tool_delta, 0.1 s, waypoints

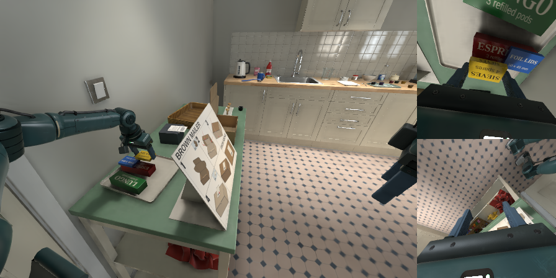R 342 237 225, -9 99 12, -79 0 -62, 70. L -278 426 582, 8 96 27, -96 0 29, 73. Base. Camera 508, 0 51 86, 100 0 0

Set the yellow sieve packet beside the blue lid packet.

R499499500 L512520498500500499490 B500500500
